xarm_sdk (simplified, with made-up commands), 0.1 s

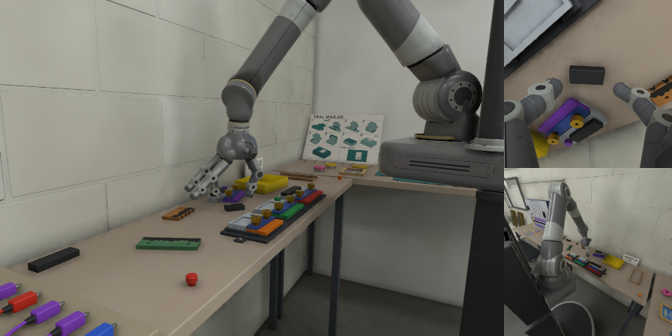R 519 272 855, 13 -6 -99, 42 91 0, 66, tips 0 -46 176, 30 125 157, 0 44 178, -30 125 157. Base. Camera -129 963 1085, 64 -75 -17, -76 -65 1
arm.set_servo_cartesian([519.2, 272.4, 855.5, 179.8, 8.0, 154.9])
arm.set_gripper_position(370)
arm.move_thumb(0.0, -45.6, 176.2)
arm.move_index(30.3, 124.8, 156.9)
arm.move_middle(0.0, 44.0, 177.9)
arm.move_ring(-30.3, 124.9, 156.8)
base.move(0.0, 0.0, 0.0)

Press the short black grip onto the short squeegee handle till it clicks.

arm.set_servo_cartesian([519.4, 271.6, 847.3, 179.8, 7.9, 154.9])
arm.set_gripper_position(373)
arm.move_thumb(0.0, -45.8, 176.1)
arm.move_index(30.3, 124.9, 157.2)
arm.move_middle(0.0, 44.2, 177.8)
arm.move_ring(-30.3, 125.2, 157.0)
